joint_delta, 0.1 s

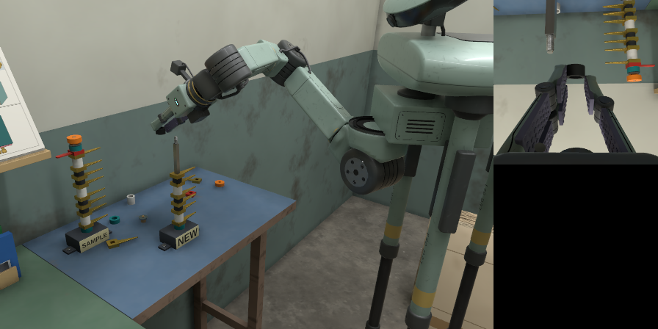R joints 51 121 -66 120 -104 108 101, 714 18 320, 66 -45 -60, 57 82 1, 20. Torso joints 592. Base. Camera 459 923 608, 6 -92 -39, -100 -8 3

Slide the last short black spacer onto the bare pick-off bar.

R543496553519515499459490 B500500500
